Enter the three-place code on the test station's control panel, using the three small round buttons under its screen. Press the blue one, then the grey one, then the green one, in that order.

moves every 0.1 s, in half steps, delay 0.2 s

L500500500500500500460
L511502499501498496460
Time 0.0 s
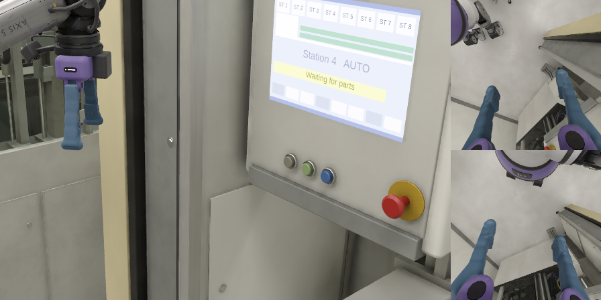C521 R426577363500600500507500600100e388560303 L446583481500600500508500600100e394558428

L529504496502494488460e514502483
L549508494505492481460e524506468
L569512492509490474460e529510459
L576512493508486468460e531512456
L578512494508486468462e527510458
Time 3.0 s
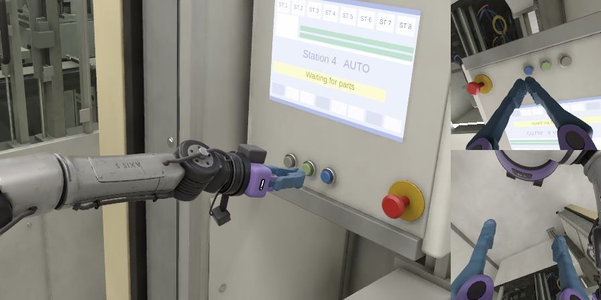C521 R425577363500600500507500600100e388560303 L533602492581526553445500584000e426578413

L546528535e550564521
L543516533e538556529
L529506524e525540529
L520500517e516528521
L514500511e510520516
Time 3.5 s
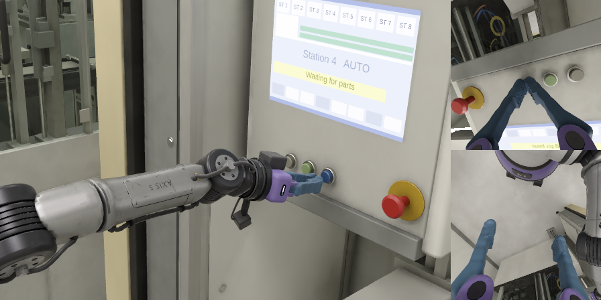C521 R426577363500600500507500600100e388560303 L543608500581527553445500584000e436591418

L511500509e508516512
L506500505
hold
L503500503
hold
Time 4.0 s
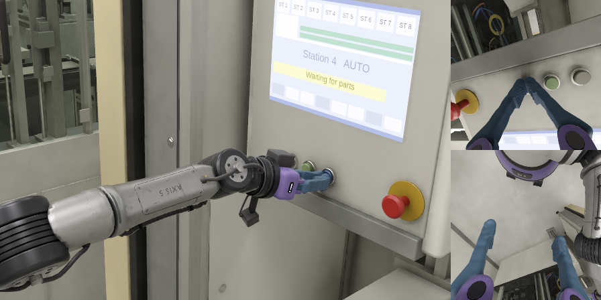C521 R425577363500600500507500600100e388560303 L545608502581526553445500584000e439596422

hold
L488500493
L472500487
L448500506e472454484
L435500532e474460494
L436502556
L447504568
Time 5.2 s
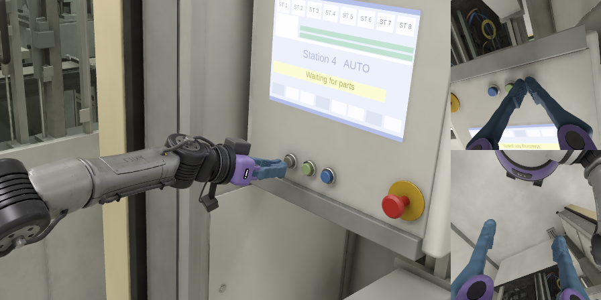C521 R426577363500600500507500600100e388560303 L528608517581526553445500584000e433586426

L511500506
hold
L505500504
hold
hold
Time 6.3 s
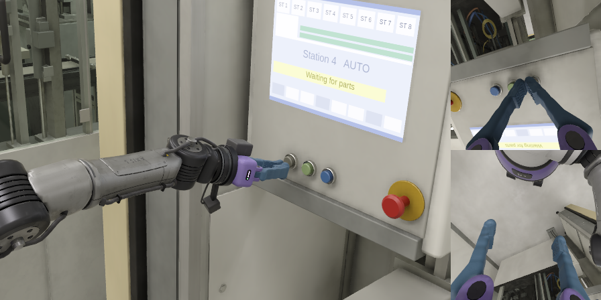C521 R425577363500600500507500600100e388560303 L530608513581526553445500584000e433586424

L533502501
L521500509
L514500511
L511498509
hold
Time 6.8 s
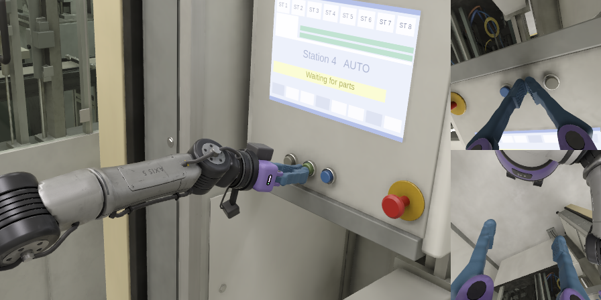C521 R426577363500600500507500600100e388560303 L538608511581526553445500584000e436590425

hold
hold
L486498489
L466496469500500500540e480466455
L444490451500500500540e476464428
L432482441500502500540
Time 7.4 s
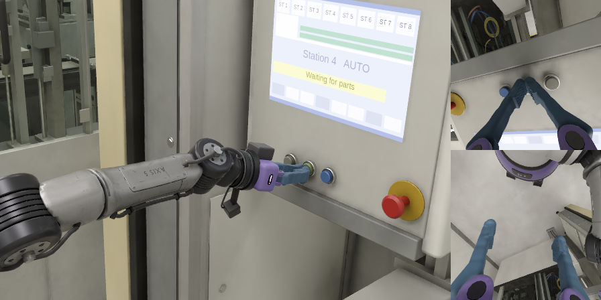C521 R426577363500600500507500600100e388560303 L537608510581526553445500584000e435589424

L428478440500500500540
L432478444500500500540
L444480454500500500540
L460486467499500502519
L480494483
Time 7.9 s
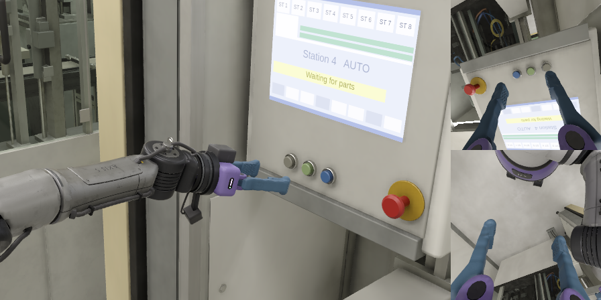C521 R426577363500600500507500600100e388560304 L520604495581525552446500584081e427580403

hold
hold
hold
hold
hold
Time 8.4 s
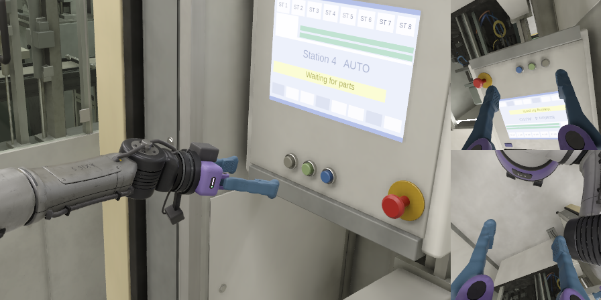C521 R426577363500600500507500600100e388560303 L515602491581526552446500584100e423578397

hold
hold
hold
hold
hold
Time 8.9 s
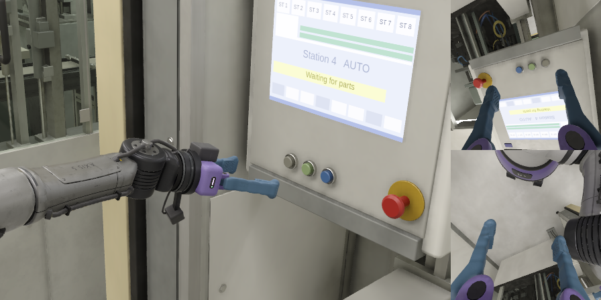C521 R426577363500600500507500600100e388560303 L515602491581526552446500584100e423578397

hold
hold
hold
hold
hold
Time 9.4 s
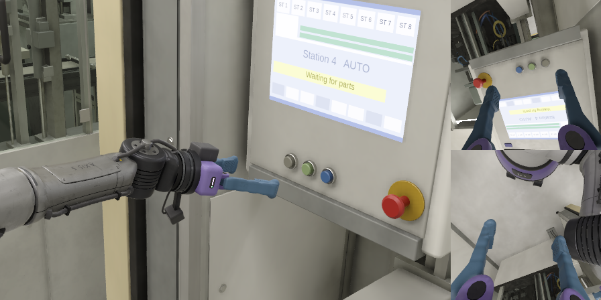C521 R426577363500600500507500600100e388560303 L515602491581526552446500584100e423578397

done
